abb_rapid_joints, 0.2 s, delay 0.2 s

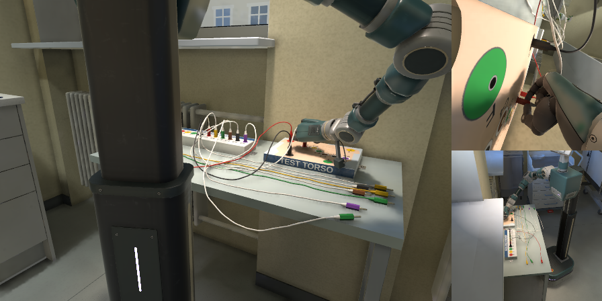R joints 0 65 -41 82 13 30 -33, 490 -352 50, 90 -6 -44, 9 99 5, 0, tips 14 37 107, 18 57 110, 7 45 63, -11 43 56, -22 42 51. Torso joints 773. Base. Camera -494 -178 338, 94 10 -32, 11 -99 1
MoveAbsJ [-0.4,65.3,-40.5,82.1,12.9,30.1,-32.7], vmax, fine, tool0;
g_MoveTo 0.0;
Set_thumb [14.4,36.7,106.8];
Set_index [18.1,57.2,110.3];
Set_middle [6.8,45.0,62.7];
Set_ring [-10.6,42.8,55.8];
Set_little [-22.0,42.0,51.1];
Set_torso [773.4];
Set_base [0.0,0.0,0.0];

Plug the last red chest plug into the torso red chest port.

MoveAbsJ [0.1,65.0,-41.5,81.3,12.1,30.0,-32.0], vmax, fine, tool0;
g_MoveTo 7.1;
Set_thumb [17.2,29.7,106.6];
Set_index [17.3,64.4,108.1];
Set_middle [5.8,45.5,71.5];
Set_ring [-10.2,41.1,62.1];
Set_little [-21.1,39.0,58.6];
Set_base [0.1,0.0,0.0];
